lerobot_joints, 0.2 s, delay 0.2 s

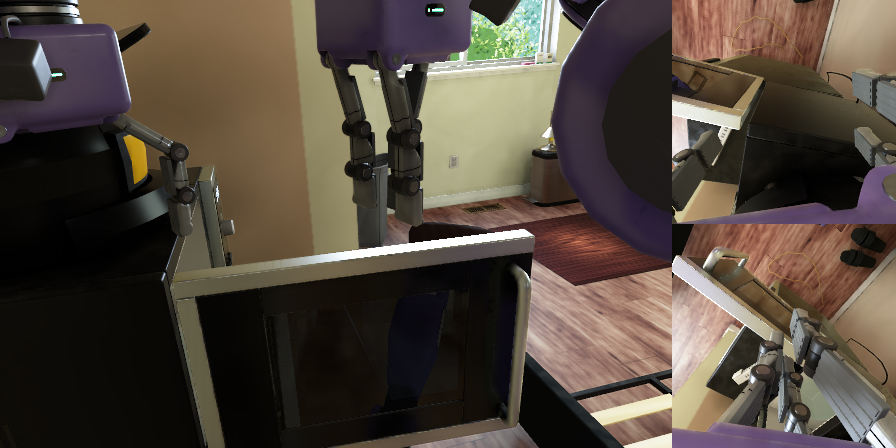R joints 162 54 -72 106 -53 102 -87, 446 46 334, 2 1 -100, -1 100 1, 3. L joints 162 92 -89 103 117 -110 48, 550 265 310, 0 0 -100, 0 100 0, 128. Torso joints 179. Camera 173 296 451, 77 -53 -36, -59 -81 -7
{"right_j1.pos": 162.3, "right_j2.pos": 53.7, "right_j3.pos": -71.5, "right_j4.pos": 106.2, "right_j5.pos": -53.1, "right_j6.pos": 101.8, "right_j7.pos": -86.7, "right_grip.pos": 3, "left_j1.pos": 162.5, "left_j2.pos": 91.8, "left_j3.pos": -88.7, "left_j4.pos": 102.7, "left_j5.pos": 117.3, "left_j6.pos": -110.1, "left_j7.pos": 48.3, "left_grip.pos": 100, "t1.pos": 179.4}

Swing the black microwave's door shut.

{"right_j1.pos": 155.0, "right_j2.pos": 50.9, "right_j3.pos": -70.1, "right_j4.pos": 118.5, "right_j5.pos": -59.6, "right_j6.pos": 93.4, "right_j7.pos": -76.3, "right_grip.pos": 5, "left_j1.pos": 162.4, "left_j2.pos": 91.8, "left_j3.pos": -88.7, "left_j4.pos": 102.8, "left_j5.pos": 117.3, "left_j6.pos": -110.1, "left_j7.pos": 48.3, "left_grip.pos": 100, "t1.pos": 179.4}
